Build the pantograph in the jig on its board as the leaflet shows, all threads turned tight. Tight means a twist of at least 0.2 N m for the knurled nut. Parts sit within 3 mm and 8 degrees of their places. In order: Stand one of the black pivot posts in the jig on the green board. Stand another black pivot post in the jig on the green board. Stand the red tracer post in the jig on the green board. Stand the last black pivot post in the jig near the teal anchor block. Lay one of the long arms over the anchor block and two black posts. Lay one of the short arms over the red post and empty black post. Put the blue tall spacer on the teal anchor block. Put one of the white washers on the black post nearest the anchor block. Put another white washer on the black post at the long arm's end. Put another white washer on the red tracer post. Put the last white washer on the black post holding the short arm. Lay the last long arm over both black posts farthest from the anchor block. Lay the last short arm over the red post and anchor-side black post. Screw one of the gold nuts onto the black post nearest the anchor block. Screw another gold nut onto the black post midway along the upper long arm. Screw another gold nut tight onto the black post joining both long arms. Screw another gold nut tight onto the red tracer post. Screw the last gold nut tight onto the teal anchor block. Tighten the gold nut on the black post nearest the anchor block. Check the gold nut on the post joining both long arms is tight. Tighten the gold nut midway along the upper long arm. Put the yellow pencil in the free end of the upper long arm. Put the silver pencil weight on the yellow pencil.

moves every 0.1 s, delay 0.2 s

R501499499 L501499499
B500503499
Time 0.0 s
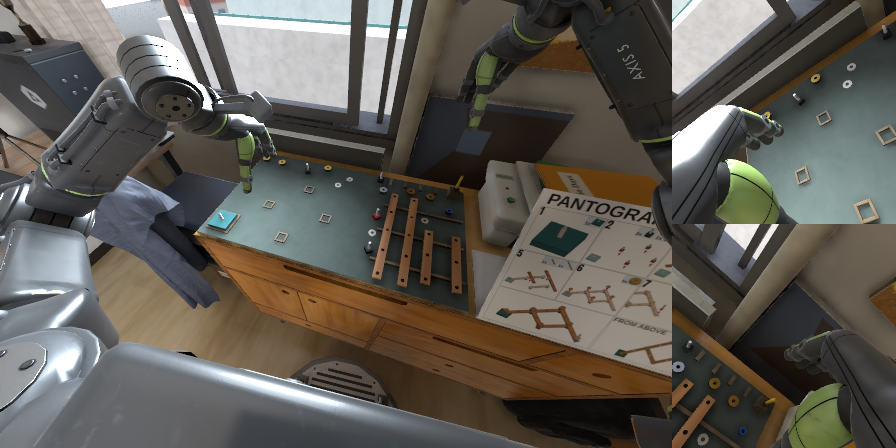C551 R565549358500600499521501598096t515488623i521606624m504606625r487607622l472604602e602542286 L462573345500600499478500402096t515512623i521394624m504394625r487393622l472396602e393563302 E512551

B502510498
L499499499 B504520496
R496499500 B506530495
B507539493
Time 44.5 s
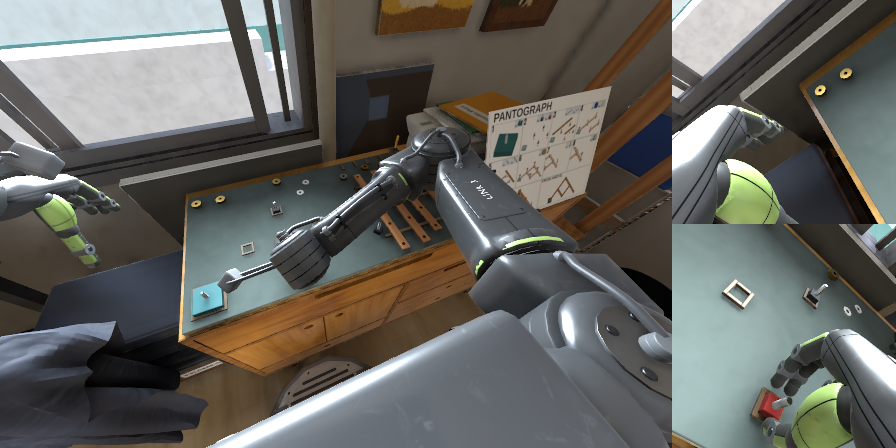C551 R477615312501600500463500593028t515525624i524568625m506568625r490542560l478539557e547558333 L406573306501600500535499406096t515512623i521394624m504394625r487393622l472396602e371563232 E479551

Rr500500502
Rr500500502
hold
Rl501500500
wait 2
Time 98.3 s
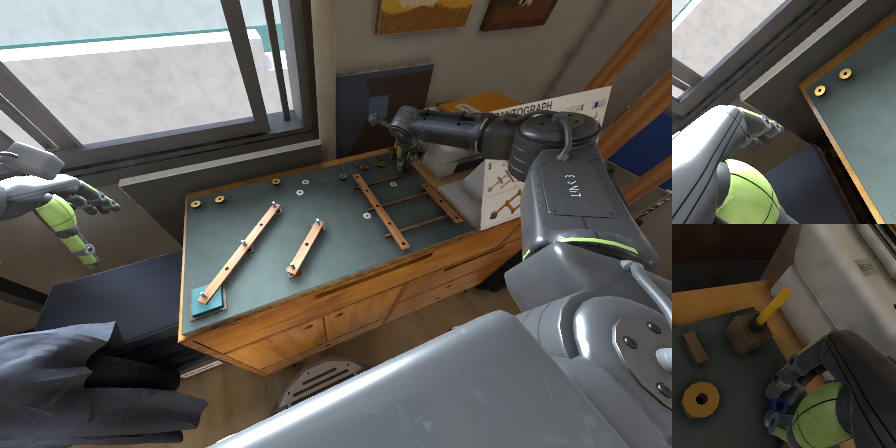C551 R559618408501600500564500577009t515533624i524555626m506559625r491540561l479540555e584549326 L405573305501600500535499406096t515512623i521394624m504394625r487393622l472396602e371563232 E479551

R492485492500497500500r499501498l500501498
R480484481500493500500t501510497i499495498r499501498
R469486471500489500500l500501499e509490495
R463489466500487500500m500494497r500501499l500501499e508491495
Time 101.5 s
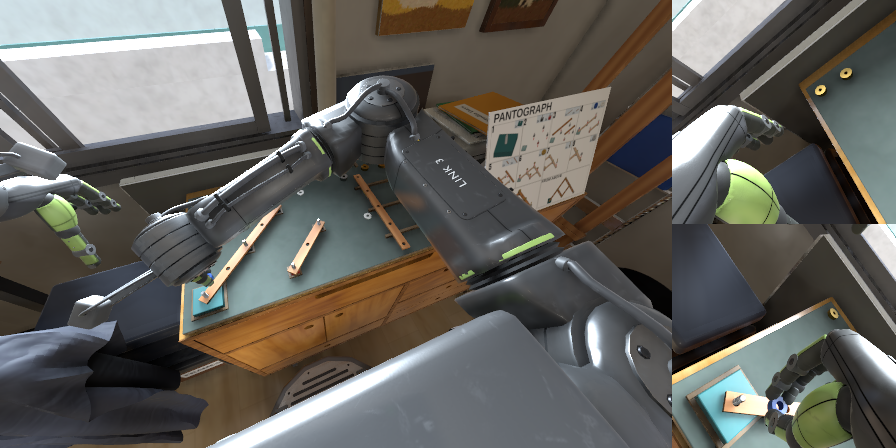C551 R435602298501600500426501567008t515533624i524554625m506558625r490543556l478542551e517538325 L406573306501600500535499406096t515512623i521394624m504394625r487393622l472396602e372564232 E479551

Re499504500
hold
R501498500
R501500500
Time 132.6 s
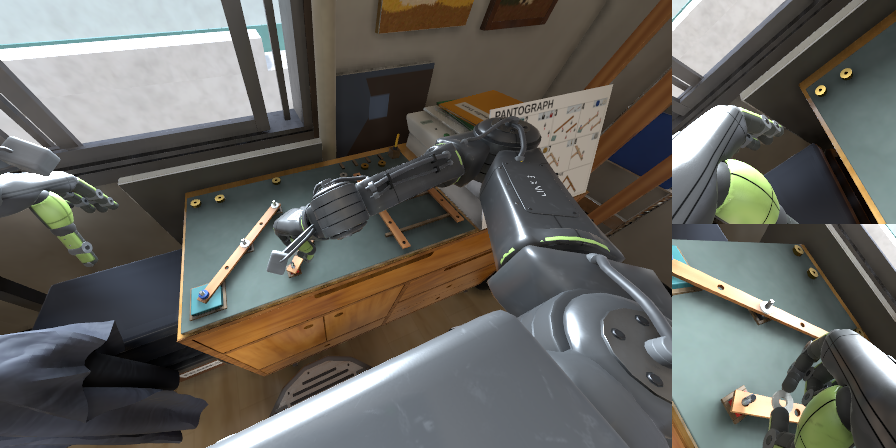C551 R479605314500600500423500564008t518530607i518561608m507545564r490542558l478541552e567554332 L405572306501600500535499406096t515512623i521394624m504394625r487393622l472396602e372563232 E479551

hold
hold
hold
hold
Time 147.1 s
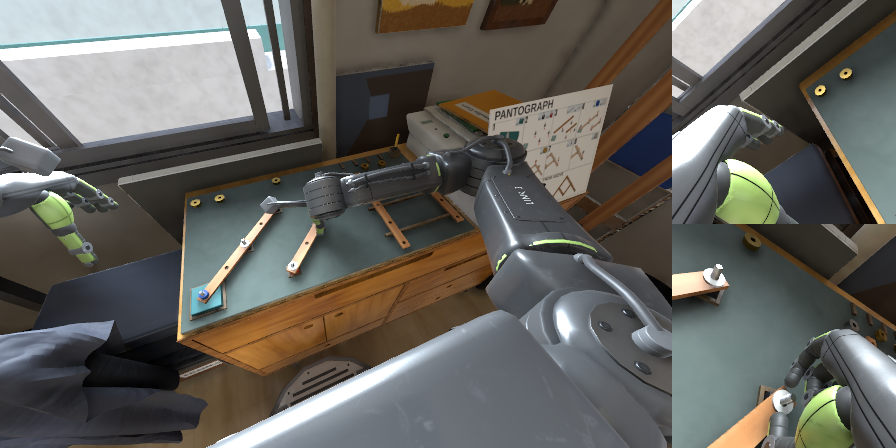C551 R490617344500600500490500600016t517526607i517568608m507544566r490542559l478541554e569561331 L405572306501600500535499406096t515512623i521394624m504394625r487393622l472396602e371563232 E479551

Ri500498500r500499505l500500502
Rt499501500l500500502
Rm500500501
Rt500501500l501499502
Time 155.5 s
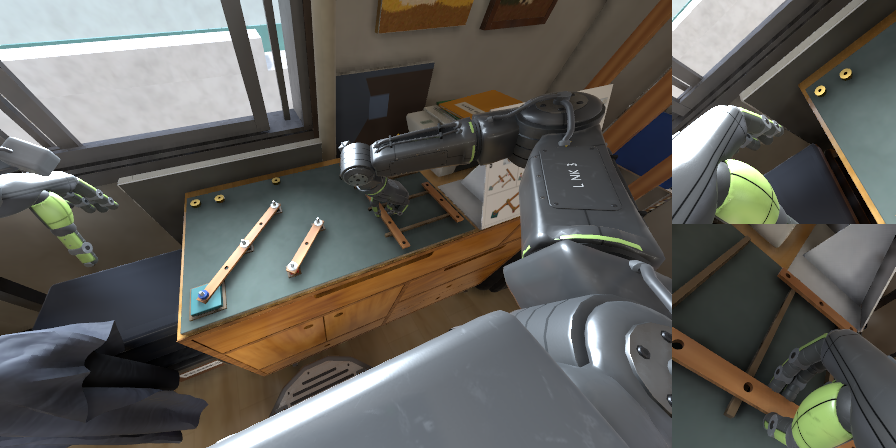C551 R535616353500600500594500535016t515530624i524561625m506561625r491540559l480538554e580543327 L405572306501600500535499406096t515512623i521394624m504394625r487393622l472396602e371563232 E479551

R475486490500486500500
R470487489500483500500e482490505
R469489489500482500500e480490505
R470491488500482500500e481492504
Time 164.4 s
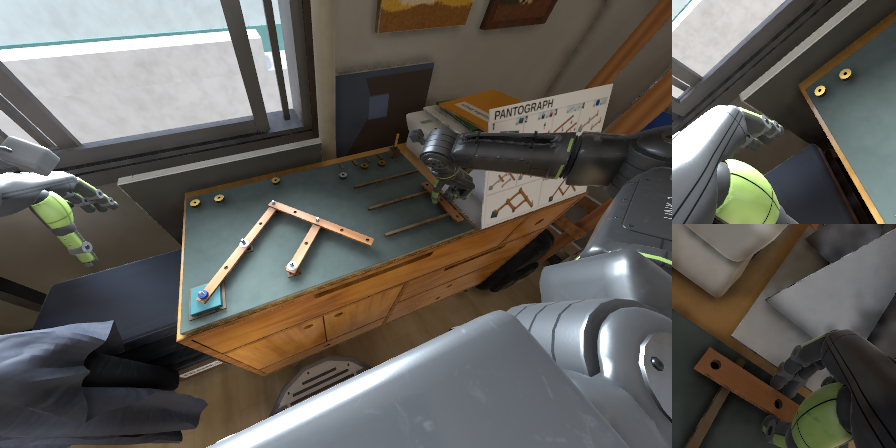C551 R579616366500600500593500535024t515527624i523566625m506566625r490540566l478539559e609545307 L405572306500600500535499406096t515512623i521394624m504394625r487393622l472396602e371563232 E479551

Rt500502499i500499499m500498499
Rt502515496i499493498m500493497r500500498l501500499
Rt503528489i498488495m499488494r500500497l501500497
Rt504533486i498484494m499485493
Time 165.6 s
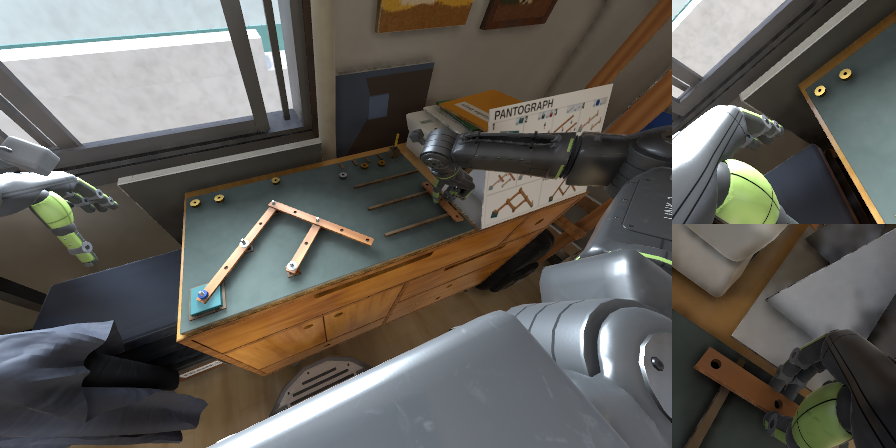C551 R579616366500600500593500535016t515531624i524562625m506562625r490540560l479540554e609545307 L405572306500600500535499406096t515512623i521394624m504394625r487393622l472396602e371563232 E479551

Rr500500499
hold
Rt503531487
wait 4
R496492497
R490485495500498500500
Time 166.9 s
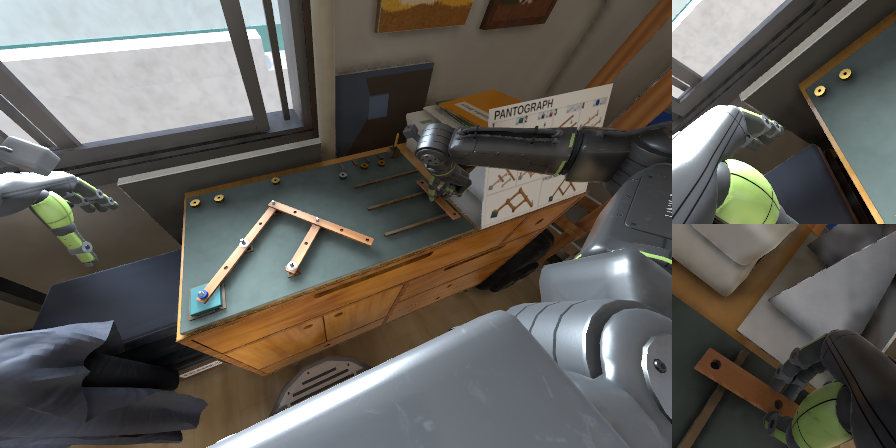C551 R572611363500600500592500540016t515531624i524562625m505562625r490540559l479538554e608544308 L405572306500600500535499406096t515512623i521394624m504394625r487393622l472396602e371563233 E479551

R453491480500491500500e476491519
R453492480500491500500e475491519
R453492480500491501500e472491519
R454493480499491501500e468492519
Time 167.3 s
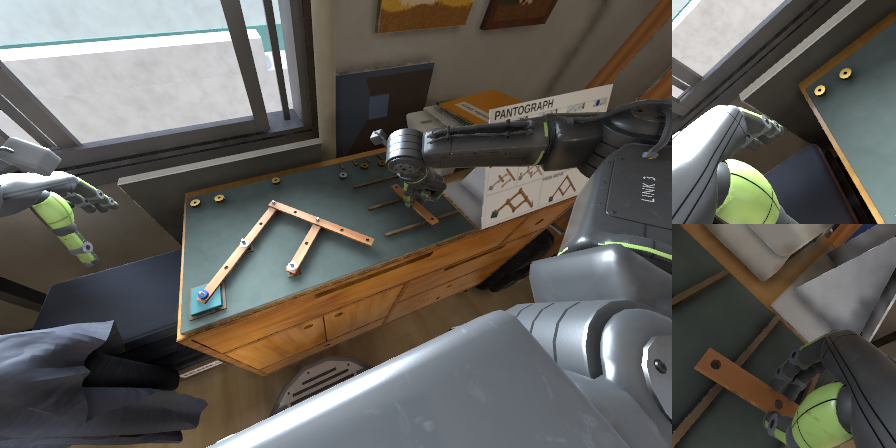C551 R552608355500600500586500552016t515531624i524562625m505562625r490540559l479538554e600540315 L405572306500600499535499406096t515512623i521394624m504394625r487393622l472396602e371563232 E479551

R454493480499491500500e464492519
R453493481500492500500e461492518
R453494480500491500500e458492516
R453494480500491501500e455485512
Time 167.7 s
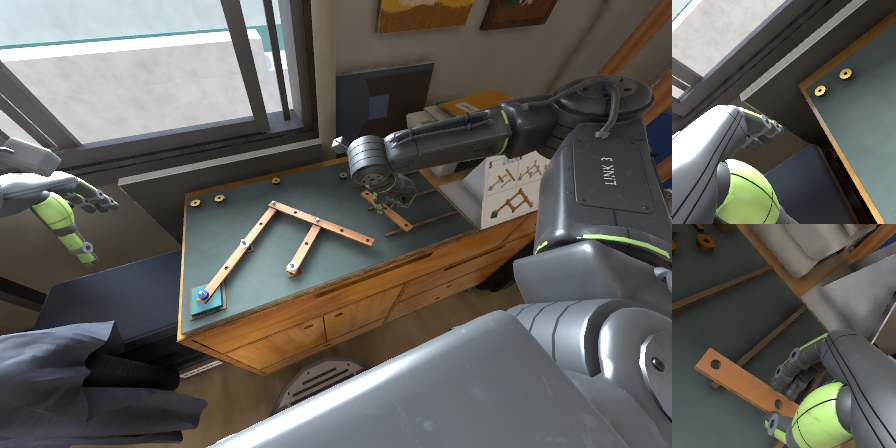C551 R531605347500600500578500562016t515531624i524562625m505562625r490540559l479538554e586537324 L405572306500600500535499406096t515512623i521394624m504394625r487393622l472396602e371563232 E479551

R453494480500491501500e454484509
R453495481500491500500e452487506
R454496481499491500500e450484501
R454497481500491501500e451486498
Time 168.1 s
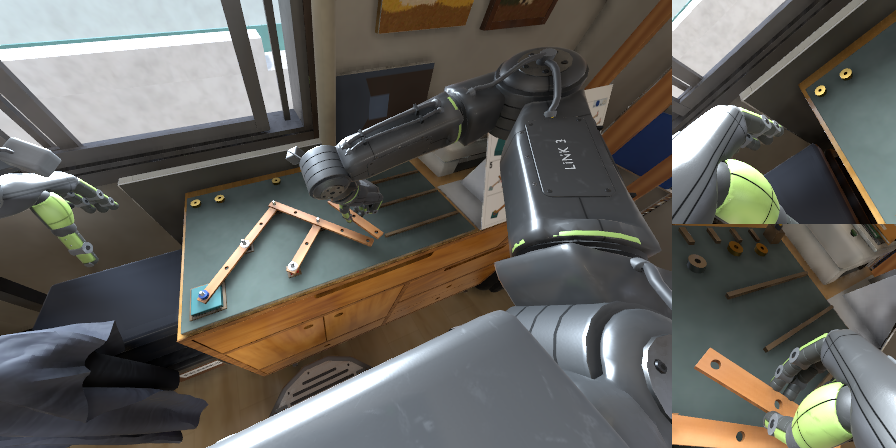C551 R510603339500600500569500572016t515531624i524562625m505562625r490540559l479538554e566531330 L405572306500600500535499406096t515512623i521394624m504394625r487393622l472396602e371563232 E479551

R454498480500491501500e452495497
R454500480500491500500e454501496
R454500481500491500500e455503494
R454500480501491501500e456504491
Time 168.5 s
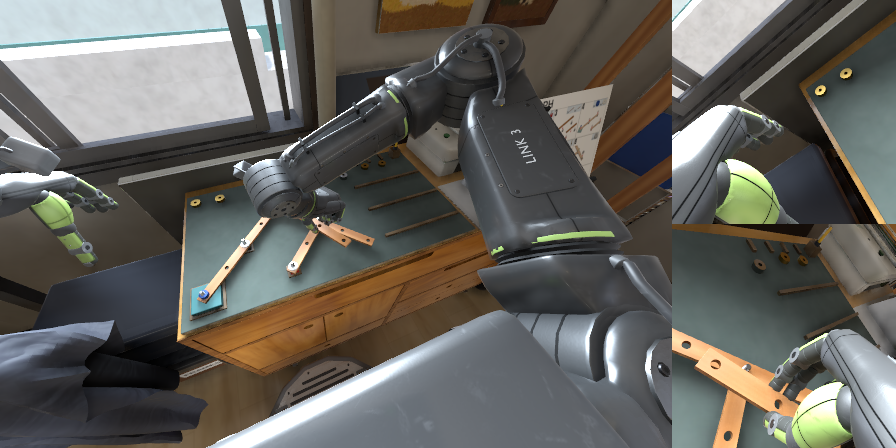C551 R489602330500600500559500581016t515531624i524562625m505562625r490540559l479538554e545526330 L406572306501600500535499406096t515512623i521394624m504394625r487393622l472396602e371563232 E479551

R455500481501492501500e459504489
R458501482501492501500
R468502486501494501500e472512492
R480503490500496501500e483517497
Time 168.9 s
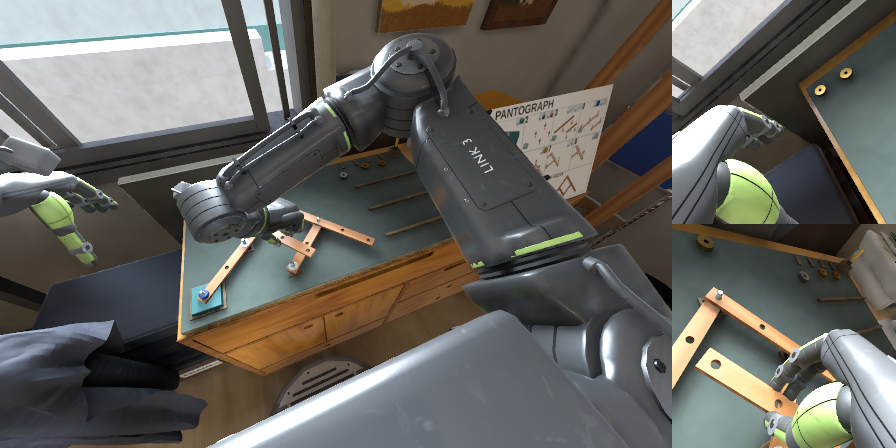C551 R469603323500600501548499588016t515531624i524562625m505562625r490540559l479538554e525528326 L406572306501600500535499406096t515512623i521394624m504394625r487393622l472396602e372563233 E479551

R491502496e493512500
R499500499500499501500e498504500
Re499502500
hold
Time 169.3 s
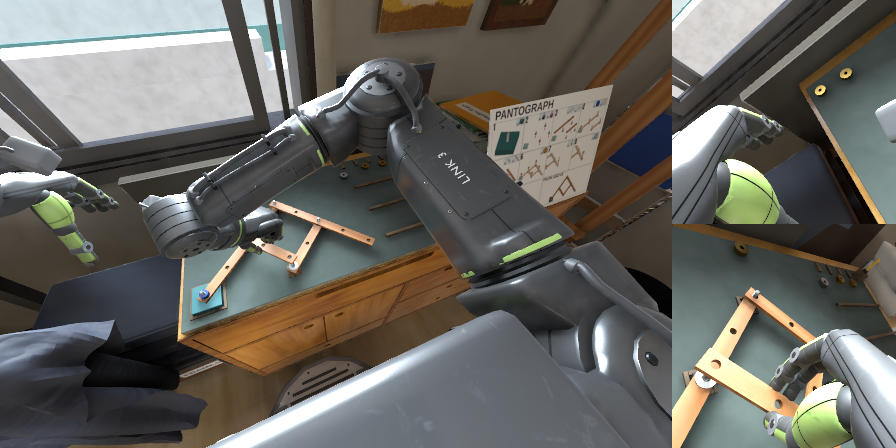C551 R461604319500600501543499590016t515531624i524562625m505562625r490540559l479538554e517533324 L406572306501600500535499406096t515512623i521394624m504394625r487393622l472396602e372563233 E479551

hold
hold
hold
R503499500
R503499501
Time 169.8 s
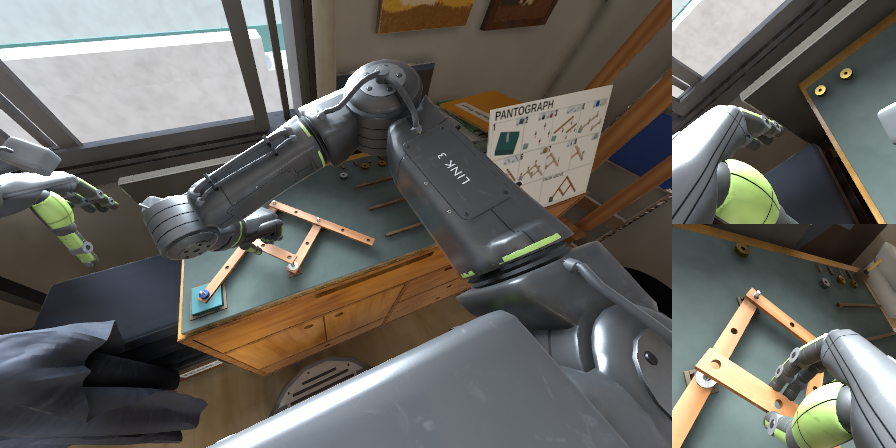C551 R461604319499600501543499590016t515531624i524562625m505562625r490540559l479538554e517533324 L406572306501600500535499406096t515512623i521394624m504394625r487393622l472396602e372563233 E479551

hold
hold
hold
R502504499501500500500
R502510498502500501500
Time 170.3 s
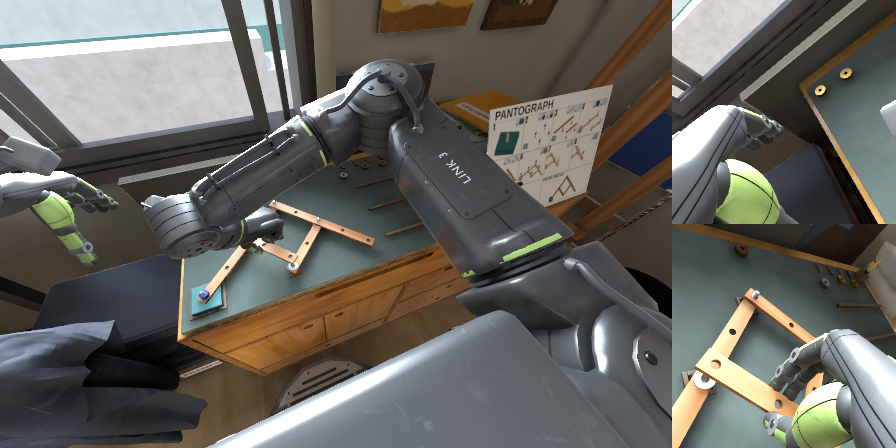C551 R461604320499600501543499590016t515531624i524562625m505562625r490540559l479538554e517533324 L406572306501600500535499406096t515512623i521394624m504394625r487393622l472396602e372563233 E479551

R501510498
R501507499e498510501
R501505500e498510501
R501503500
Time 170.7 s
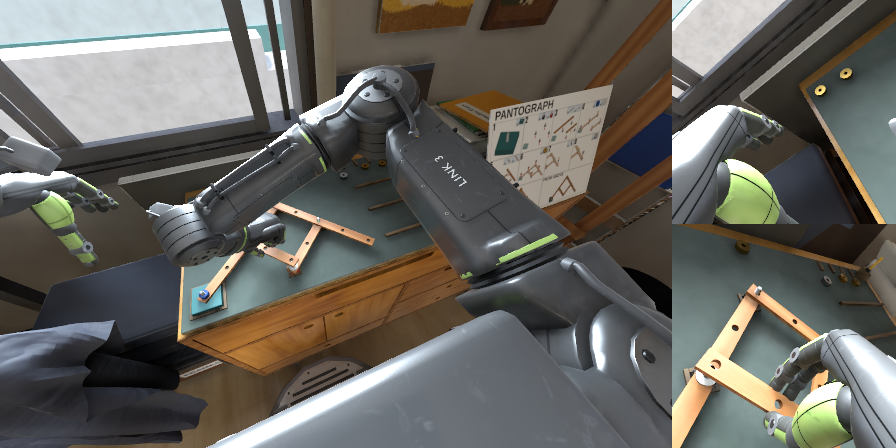C551 R461607319498600503543498590016t515531624i524562625m505562625r490540559l479538554e516535324 L406572306501600500535499406096t515512623i521394624m504394625r487393622l472396602e372563233 E479551

R502502499
R502500499
hold
hold
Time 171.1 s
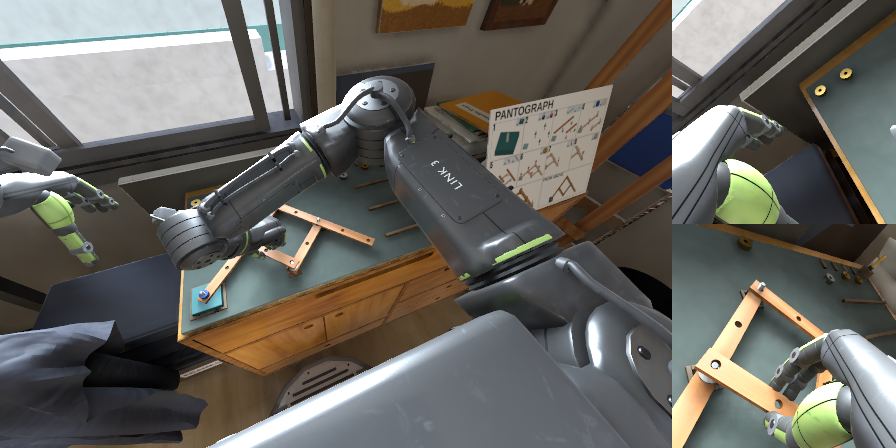C551 R461610319498600503543498590016t515531624i524562625m505562625r490540559l479538554e516538325 L406572306501600500535499406096t515512623i521394624m504394625r487393622l472396602e372563233 E479551

R501505500
R501510500e498513501
R501507499e500512502
hold
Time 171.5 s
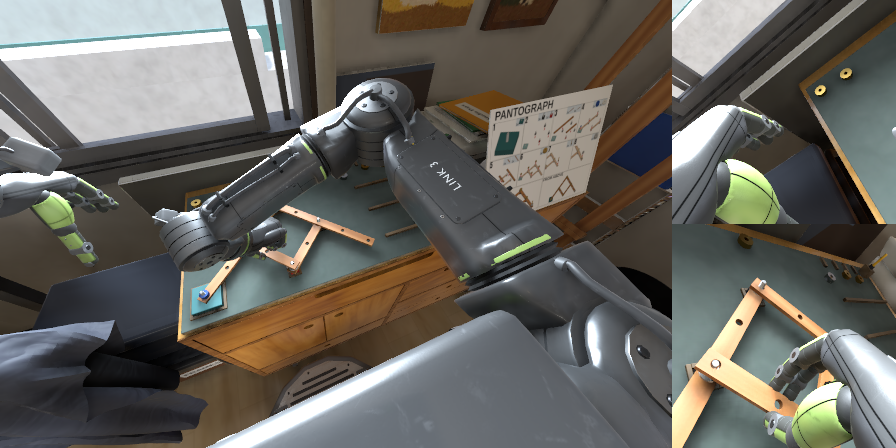C551 R461611319499600503543498590016t515531624i524562625m505562625r490540559l479538554e516538325 L406572306501600500535499406096t515512623i521394624m504394625r487393622l472396602e372563233 E479551

hold
hold
Rt501516495i499491498m500492497l500499500
Rt501500500i500499500m500499500l500500501
Rt500498500i500502500m500502500l500501500
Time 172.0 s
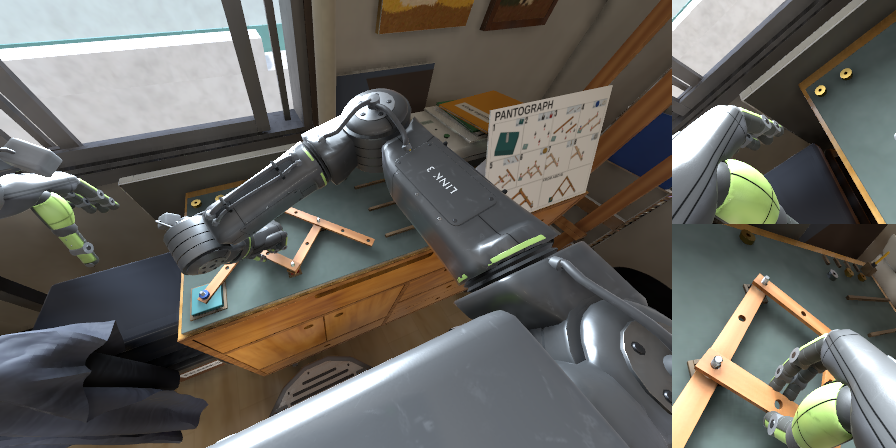C551 R461613319498600503543498590016t515531624i524562625m505562625r490540559l479538554e516542325 L406572306501600500535499406096t515512623i521394624m504394625r487393622l472396602e372563233 E479551

Rt500496500i500504500m500504500l500501500
Rt500495500i500506500m500506500r500500502l500500501
Ri500505500m500506500r500500503l500500503
Rt500498500m501503500r500500504
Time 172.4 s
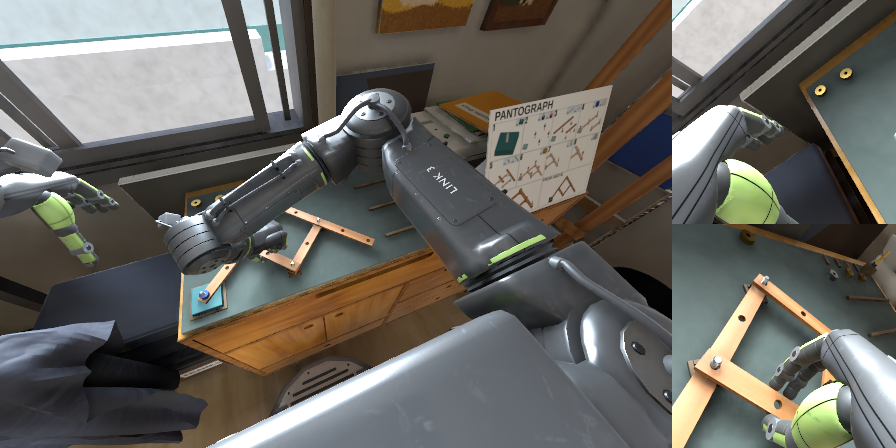C551 R461613319498600503543498590023t515527624i524565626m505565625r490540559l479539554e516542325 L406572306501600500535499406096t515512623i521394624m504394625r487393622l472396602e372563233 E479551

Ri500501500r500500504l500501503
Rr500501503l500501503
Rr500500502l501500502
Rr500500502
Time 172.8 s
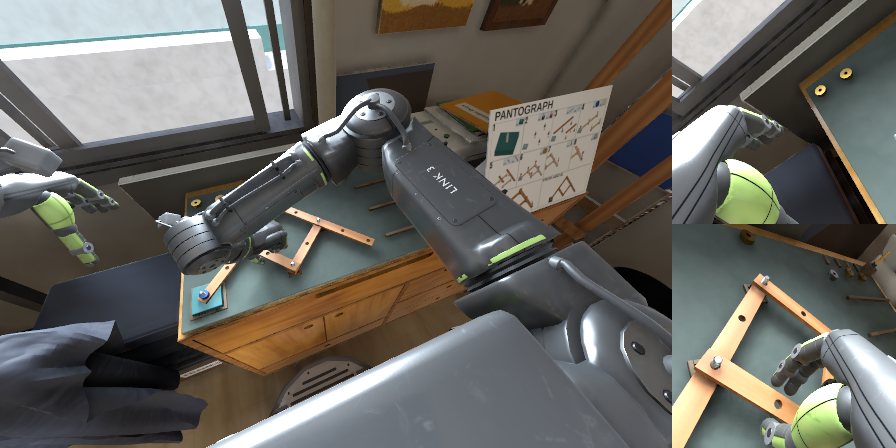C551 R461613319498600503543498590030t515524624i524569626m506569625r490540563l478539558e516542325 L406572306501600500535499406096t515512623i521394624m504394625r487393622l472396602e372563233 E479551

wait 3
Li501500500r500508501l500501501
Li502500500m501500500r500538496l502520507
Lm502500500r502563471l505552498
Li502500500r502554450l507563471
Lr502527451l505542452
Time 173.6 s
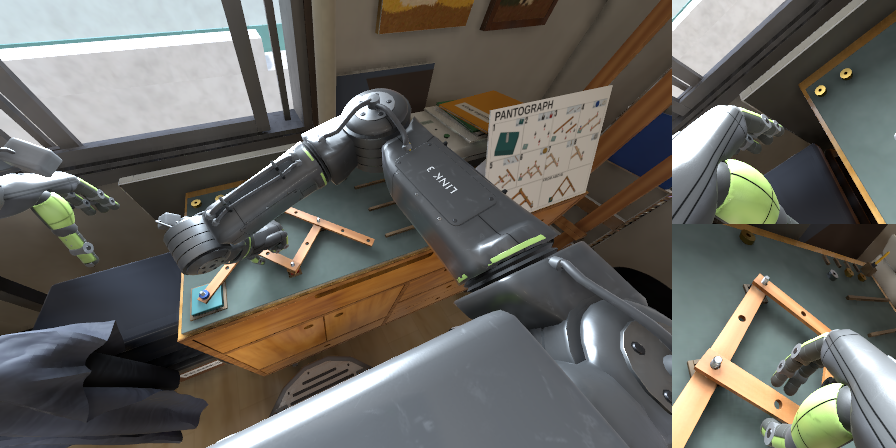C551 R461613319498600503543498590030t515524624i524569626m506569625r490541566l479539559e516542325 L406572306501600500535499406096t515512623i522395624m504394625r487406623l472400605e372563233 E479551

Lr501505472
Ll500500482
hold
R502494500 L501502506t500489501i500515501m500512500r500500499l501500498
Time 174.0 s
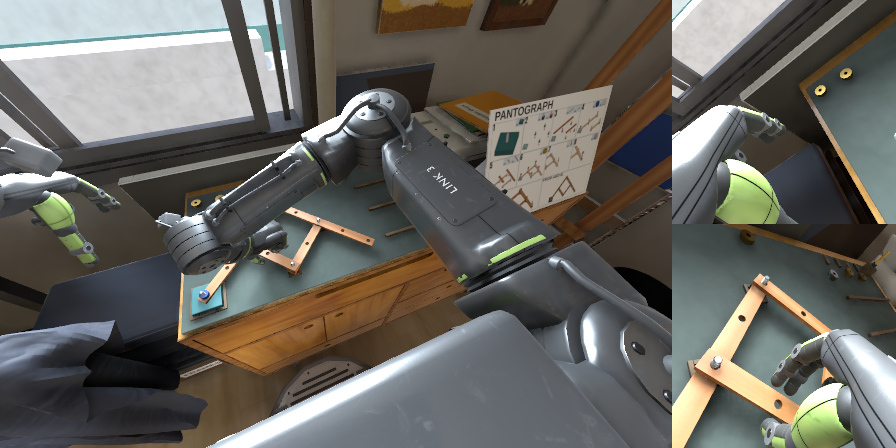C551 R461613319498600503543498590030t515524624i524569626m506569625r490541566l479539559e516542325 L406572306501600500535499406096t515512623i524395624m506394625r490460569l478462565e372563233 E479551

R504485501499499499500 L499507517500502500500t500488501r500500499
R513479505498496499500 L498513530500503500500t500487501i500513500m500512500
R526479510498490499500 L497519541500503501500t500488500i500510500m500512500
R537482515498486499500 L496523547501504501500t500487500i500512500m500512500
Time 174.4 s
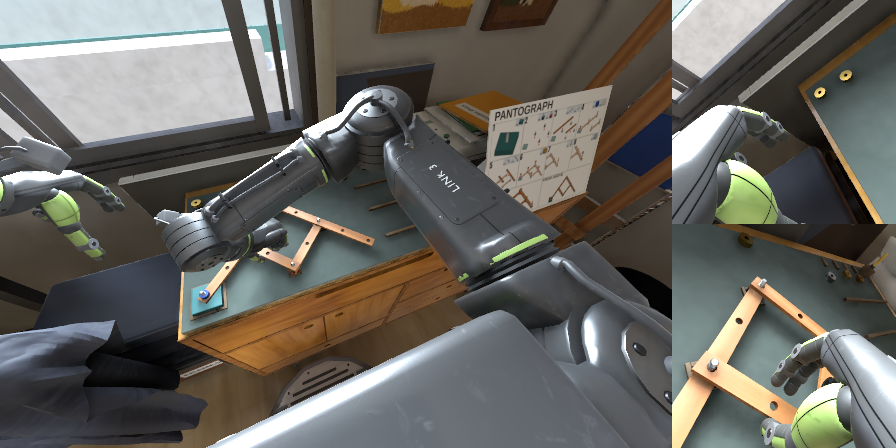C551 R462610320499600502542498591030t515524624i524569626m506569625r490541566l479539559e517540326 L405574309501600500534499406084t515504624i524407626m506403625r490460567l479461560e372564235 E479551

R542483517499485500500 L496524547501504501500t500488500i500512500m500512500
R543483517500484500500e560483506 L496525546501504501500t500489500i500512500m500512500
R544484516500483499500 L496525546501504500500t500490500i500505500m501511500
R544485516500483499500 L495526546501504500500t500492500i500505500m501505500
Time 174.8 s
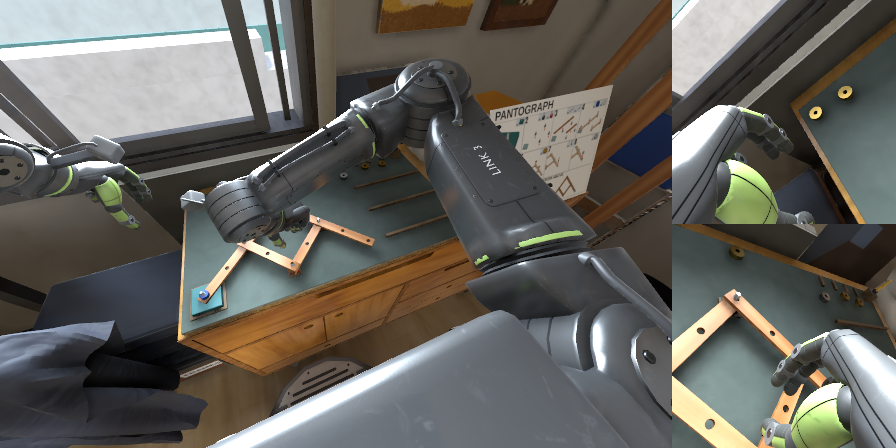C551 R476602325500600500525500597030t515524624i524569626m506569625r490541566l479539559e537534330 L403584328500600499529499404055t515489624i524421626m506417625r490460566l479461560e377569245 E479551

R544486518500484500500 L495528546501503501500t500498500i500502500m500504500
R545488518500484500500e572500484 L495529545501503501500t500501500i500501500m500501500
R545489518500483500500 L496529544501504500500t500495499i500504499m500505499r500500499l500500499
R545490517500483500500 L496526536501503500500t500499500i500501500m500501500r500500499
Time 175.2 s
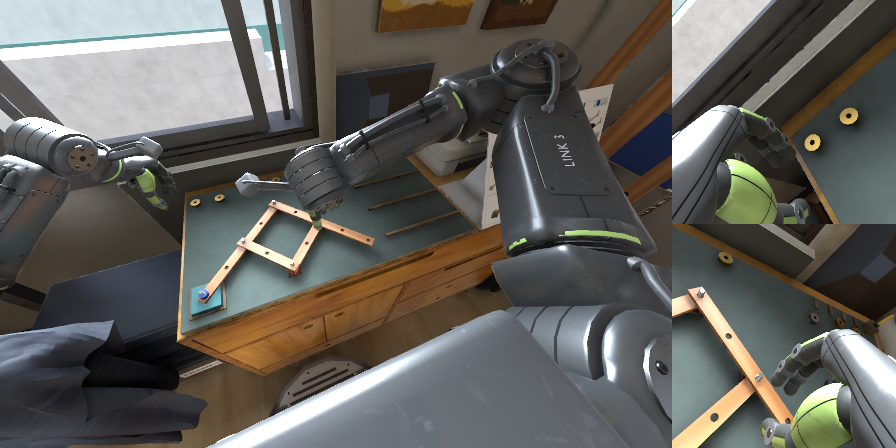C551 R494595333500600500500500600030t515524624i524569626m506569625r490541566l479539559e566529329 L401595349500600499523499403037t515480624i524428626m507426625r490460566l479461560e384573257 E479551

R544491517500484500500 L498522522501502501500t500493499i500503499m500503499
R537492515501486500500 L498514511t500501500i500498500m500498500r500500501
R527494510501490499500 L499506503r500500501
R515496505500494499500
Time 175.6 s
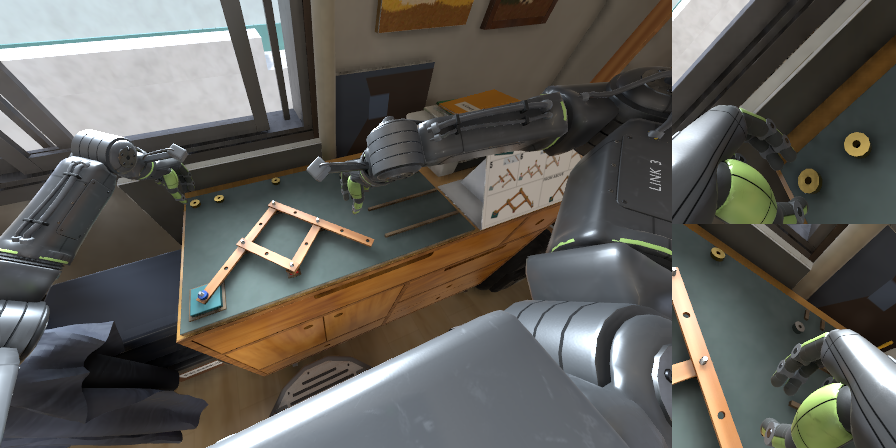C551 R513591340499600499475500597030t515524624i524569626m506569625r490541566l479539559e597534316 L399607364500600499518499402033t515477624i524430625m506429625r490460565l479461559e392575266 E479551

R506498502
hold
L499499499
hold
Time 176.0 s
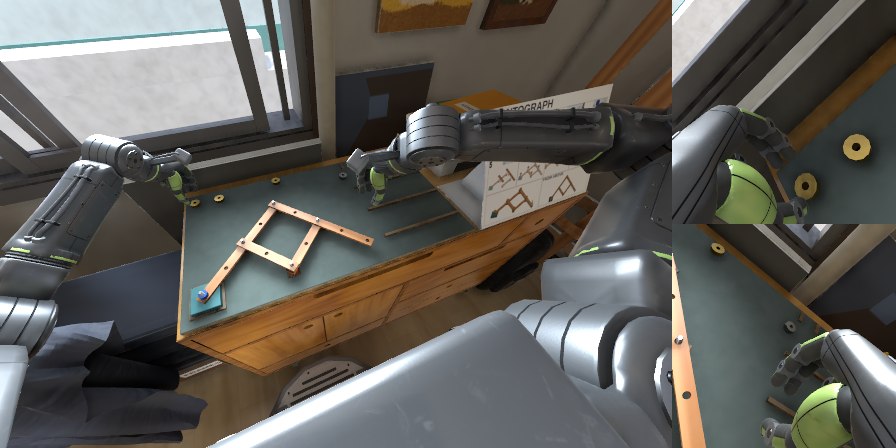C551 R521590344500600500465500594030t515524624i524569626m506569625r490541566l479539559e606538309 L399609365500600500518500402035t515478624i524428625m507428625r490460566l479461559e393576267 E479551

hold
hold
R498499498 L500497498
hold
hold
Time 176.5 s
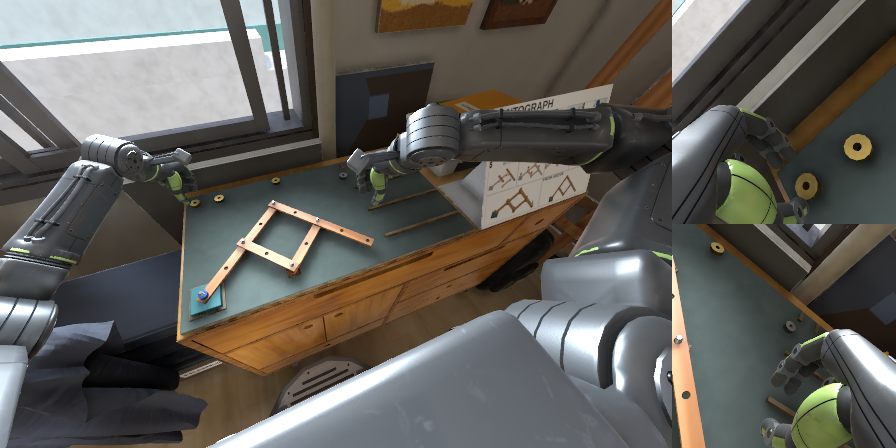C551 R521590344500600500465500594030t515524624i524569626m506569625r490541566l479539559e606538309 L399609365500600500519500402035t515478624i524428625m507428625r490460566l479461559e393576267 E479551

hold
L501507499
L502515499500500499500
L501519499e501505498
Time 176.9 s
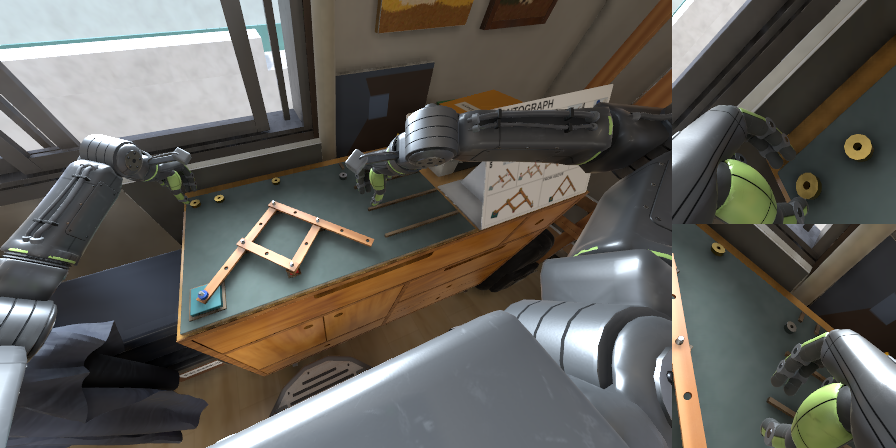C551 R521590344500600500465500594030t515524624i524569626m506569625r490541566l479539559e606538309 L399609365500600500519500402035t515478624i524428625m507428625r490460566l479461559e393576267 E479551

L500515499
L499508499
hold
hold
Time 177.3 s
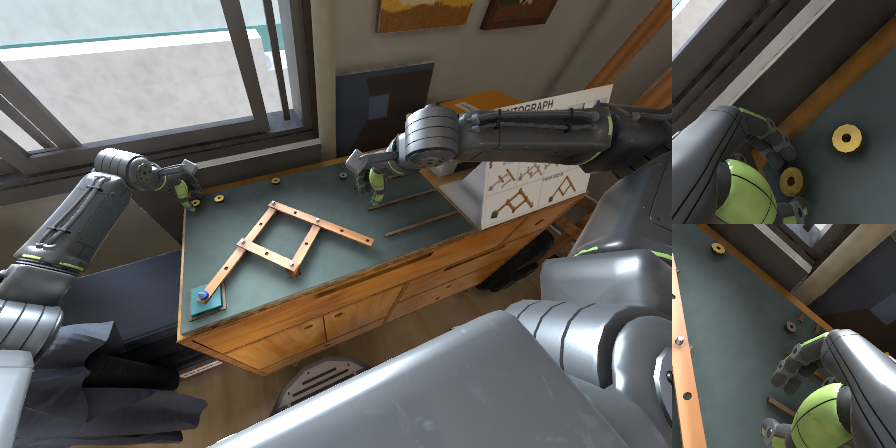C551 R521590344500600500465500594030t515524624i524569626m506569625r490541566l479539559e606538309 L400616365501600500518500402035t515478624i524428625m507428625r490460566l479461559e393578266 E479551

hold
Lt500496500i500504500m500504500
L500500499
Lm500504500
Lt500497500i500504500m500504500
Lt500497500i500504500m500504500
